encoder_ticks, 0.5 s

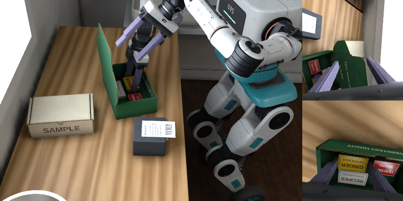R joints 92 19 -101 90 -99 76 -107, 518 -51 29, 21 0 -98, -1 100 0, 84. L joints 108 32 -81 108 67 -92 -16, 562 106 298, 70 0 -71, 71 0 70, 84. Torso joints 301. Base. Camera 829 1149 1024, -24 -71 -66, -96 29 3
3100,2265,899,3076,919,2913,829,84,3274,2412,1126,3278,2808,1005,1867,84,301,0,0,2048

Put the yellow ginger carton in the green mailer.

3092,2266,894,3075,912,2906,830,99,3274,2412,1126,3279,2808,1005,1868,84,301,0,0,2048
